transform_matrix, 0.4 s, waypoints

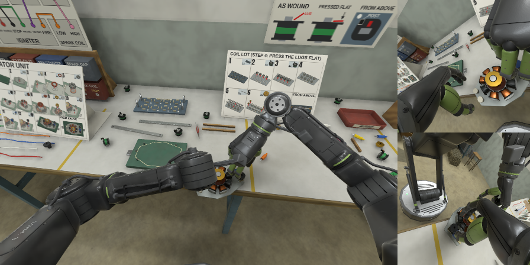R 399 -180 887, 1 0 -100, -55 84 0, 42, tips 15 19 125, 24 75 126, 6 76 126, -10 41 66, -21 39 60. L 395 -26 879, 0 0 -100, -99 -15 0, 64, tips 15 -7 124, 24 -86 126, 6 -87 125, -10 -40 66, -22 -39 60. Base. Head -6 46. Camera 103 -10 1375, 69 -7 -72, -10 -100 0
right matrix: -0.838 -0.545 0.010 0.399 -0.545 0.838 0.003 -0.180 -0.010 -0.003 -1.000 0.887; gripper: 0.042; thumb: 0.015 0.019 0.125; index: 0.024 0.075 0.126; middle: 0.006 0.076 0.126; ring: -0.010 0.041 0.066; little: -0.021 0.039 0.060
left matrix: 0.146 -0.989 -0.001 0.395 -0.989 -0.146 0.001 -0.026 -0.001 0.001 -1.000 0.879; gripper: 0.064; thumb: 0.015 -0.007 0.124; index: 0.024 -0.086 0.126; middle: 0.006 -0.087 0.125; ring: -0.010 -0.040 0.066; little: -0.022 -0.039 0.060
base: 0.000 0.000 0.000
head: -0.099 0.799

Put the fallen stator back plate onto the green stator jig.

right matrix: -0.839 -0.545 0.010 0.399 -0.545 0.839 0.003 -0.180 -0.010 -0.003 -1.000 0.887
left matrix: 0.233 -0.972 0.000 0.389 -0.972 -0.233 0.003 -0.034 -0.003 -0.001 -1.000 0.876; middle: 0.006 -0.087 0.126; little: -0.021 -0.040 0.059
head: -0.099 0.801
